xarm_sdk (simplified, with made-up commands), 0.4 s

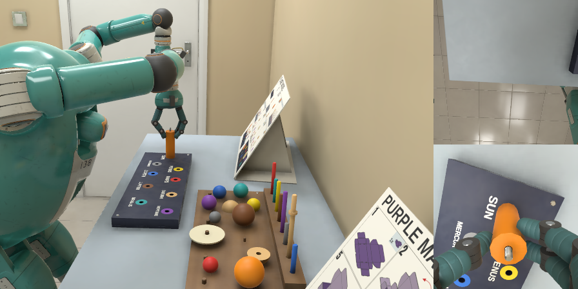R 327 256 102, 0 0 -100, 93 36 0, 20, tips 0 -19 145, 12 18 146, -12 19 146. L 283 460 216, 0 0 -100, 0 -100 0, 126, tips 0 75 145, 12 -74 147, -12 -74 147. Base. Camera 482 -1042 508, 0 95 -32, 100 1 3
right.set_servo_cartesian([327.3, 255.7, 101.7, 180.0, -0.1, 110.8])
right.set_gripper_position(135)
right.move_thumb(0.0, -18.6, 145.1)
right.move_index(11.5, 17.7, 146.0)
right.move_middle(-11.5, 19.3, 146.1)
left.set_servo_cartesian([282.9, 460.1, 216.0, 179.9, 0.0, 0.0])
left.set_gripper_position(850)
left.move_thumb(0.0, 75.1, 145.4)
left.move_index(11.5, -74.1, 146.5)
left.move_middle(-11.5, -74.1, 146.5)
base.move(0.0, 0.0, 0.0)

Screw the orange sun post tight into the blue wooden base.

right.set_servo_cartesian([328.5, 256.8, 101.7, 179.8, 0.0, 59.9])
right.set_gripper_position(34)
right.move_thumb(0.0, -2.3, 138.4)
right.move_index(11.5, 5.7, 141.9)
right.move_middle(-11.5, 6.5, 141.9)
left.set_servo_cartesian([282.9, 459.9, 216.0, 180.0, 0.0, 0.1])
